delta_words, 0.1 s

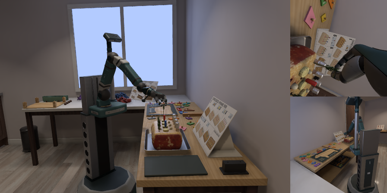R 121 336 1433, 23 47 -85, 96 0 26, 3, tips 15 34 124, 16 59 126, 6 45 65. Base. Camera 559, -1 19 98, 100 3 0

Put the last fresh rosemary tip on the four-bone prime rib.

R left 34 down 8 near 43 cw 5 close 3t500506498i501494498m500500500 B500500500
